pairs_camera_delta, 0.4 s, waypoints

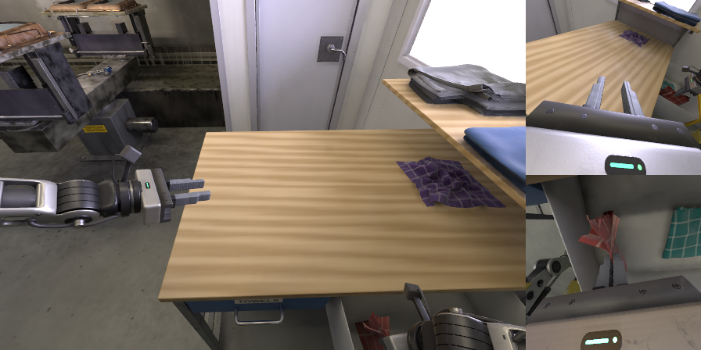R 273 372 464, -3 66 75, 99 -8 11, 3. L -135 32 486, 81 -6 58, 49 60 -63, 31. Base. Head 0 43. Camera 1360, 0 -73 -68

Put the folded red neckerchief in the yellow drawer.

R: position x=-12 y=+4 z=+4 rotation rx=-2.7 ry=+3.6 rz=+5.6 grip=-1 | L: position x=+0 y=+0 z=+0 | base forward=+0 left=+0 turn_left=+0.0
